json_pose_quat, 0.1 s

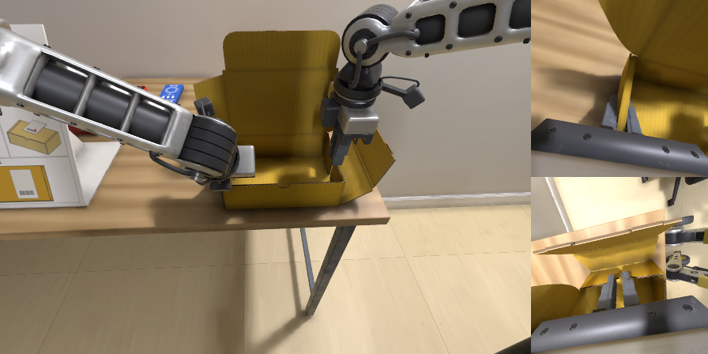R 468 -152 65, 2 1 -100, -100 -2 -2, 12. L 476 59 21, 59 1 -81, 1 -100 0, 9. Base. Head -2 47. Camera 116 -3 386, 68 -3 -73, -4 -100 0
{"right": {"position": [0.468, -0.152, 0.065], "rotation": [0.011, -0.713, 0.701, -0.005], "gripper": 0.012}, "left": {"position": [0.476, 0.059, 0.021], "rotation": [0.002, -0.950, -0.004, -0.312], "gripper": 0.009}, "base": [0.000, 0.000, 0.000], "head": [-0.040, 0.820]}

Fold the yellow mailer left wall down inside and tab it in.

{"right": {"position": [0.468, -0.153, 0.068], "rotation": [0.001, -0.714, 0.700, 0.000], "gripper": 0.014}, "left": {"position": [0.484, 0.057, 0.010], "rotation": [0.000, -0.949, 0.003, -0.316], "gripper": 0.007}}
